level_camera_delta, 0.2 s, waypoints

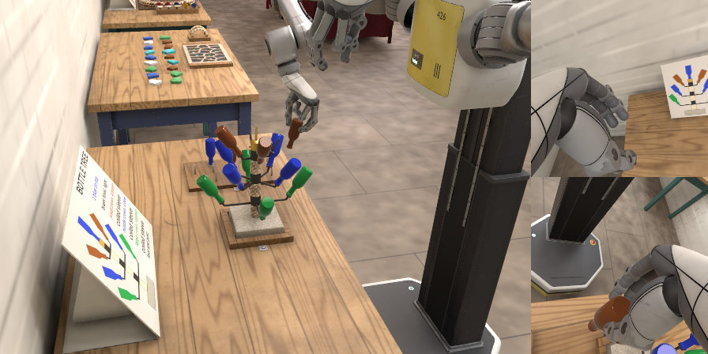R 98 582 1375, -24 97 0, 87 21 -45, 26, tips 15 29 134, 26 71 135, 7 70 135, -11 47 60. L 112 232 832, -10 99 14, 79 0 62, 39, tips 14 -23 134, 26 -78 136, 7 -78 136, -11 -43 71. Base. Camera 1577, 1 48 88, 100 -1 0

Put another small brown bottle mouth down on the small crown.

R515470461501486508486t501512497i499494498m500494498r500500500 L500500500t500500500r500499500 B500500500
